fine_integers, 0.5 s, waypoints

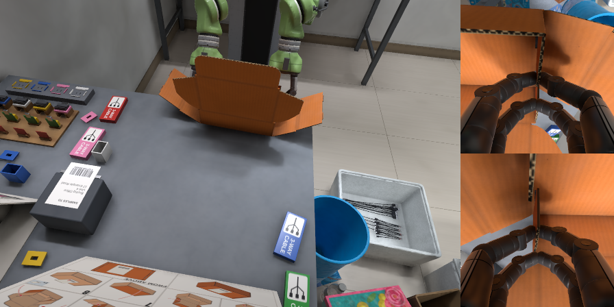R 562 -115 76, 56 0 -83, 0 100 0, 0, tips 18 -6 145, 18 5 146, -18 5 145, -18 -4 145. L 520 108 71, 43 -1 -90, 4 100 0, 0, tips 19 6 145, 18 -6 145, -18 -5 145, -18 4 143. Base. Camera 1183 46 634, -61 -7 -79, -16 99 3
56188,-11477,7575,-59,25477,13,0,1827,-637,14477,1842,543,14586,-1842,482,14507,-1842,-394,14457,51988,10782,7083,486,27013,-54,0,1857,586,14484,1842,-590,14509,-1842,-488,14526,-1842,356,14347,0,0,0

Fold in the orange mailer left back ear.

56045,-11467,6614,-99,25732,13,0,1831,2283,12467,1792,-3951,10733,-1842,-3766,10893,-1842,3773,10905,52272,10847,5632,476,27054,-96,0,1853,-2459,12310,1842,3716,10938,-1842,3889,10808,-1842,-3608,11196,0,-2,-3
